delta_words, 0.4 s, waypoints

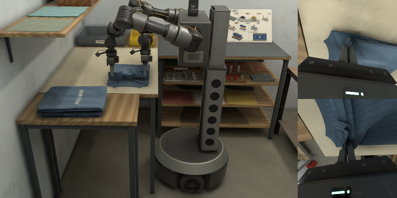R -23 743 1827, -1 97 -23, 3 23 97, 5. L -231 742 1823, 0 100 -1, 3 1 100, 5. Base. Camera 803, 0 45 89, 100 0 0

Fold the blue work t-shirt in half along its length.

R left 1 down 8 near 7 tipnear 1 close 5 L left 2 down 8 near 7 tipnear 3 close 5 B500500500
